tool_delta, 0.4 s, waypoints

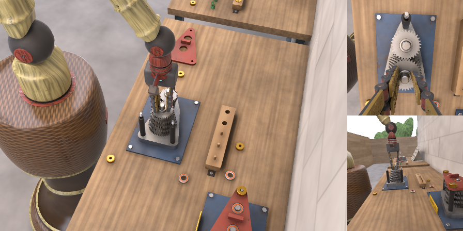R -35 1037 806, 0 100 0, 98 0 -22, 26. Camera 2018, 0 80 59, 100 0 0

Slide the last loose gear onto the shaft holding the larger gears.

R500500501500500500524
